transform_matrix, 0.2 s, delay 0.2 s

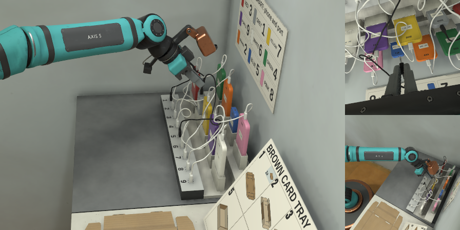R 848 -85 252, 56 -39 -73, 57 82 -1, 8. Base. Camera -72 -940 976, 57 60 -56, 74 -67 3
matrix: -0.600 0.569 0.563 0.848 0.409 0.823 -0.395 -0.085 -0.687 -0.007 -0.726 0.252; gripper: 0.008
base: 0.000 0.000 0.000

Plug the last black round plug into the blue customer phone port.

matrix: -0.414 0.571 0.709 0.908 0.290 0.821 -0.492 -0.125 -0.863 0.002 -0.505 0.237; gripper: 0.000
